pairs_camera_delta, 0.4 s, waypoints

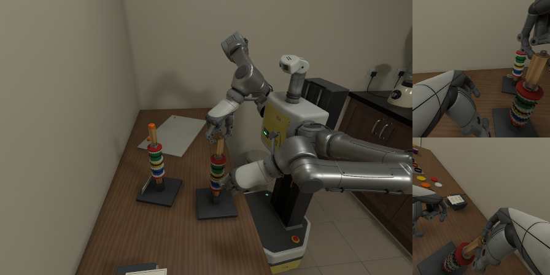R 46 12 726, -2 85 53, -88 24 -42, 13, tips 16 30 122, 19 71 123, 7 49 68, -11 46 60. L 90 151 676, -21 50 84, 92 -19 34, 32, tips 14 -17 123, 16 -84 124, 7 -47 80, -11 -43 71. Base. Camera 710, 2 -85 -52

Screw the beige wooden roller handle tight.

R: position x=+0 y=+0 z=+0 rotation rx=+0.5 ry=-30.2 rz=-18.5 grip=+5 thumb thumb_x=+0 thumb_y=-3 thumb_z=+0 index index_x=+0 index_y=+3 index_z=+0 middle middle_x=+0 middle_y=+0 middle_z=+0 ring ring_x=-1 ring_y=+0 ring_z=+0 | L: position x=+0 y=+0 z=+0 grip=-1 thumb thumb_x=+0 thumb_y=+1 thumb_z=+0 index index_x=+0 index_y=+0 index_z=-1 middle middle_x=+0 middle_y=+0 middle_z=+0 ring ring_x=+0 ring_y=+0 ring_z=+0 | base forward=+0 left=+0 turn_left=+0.0
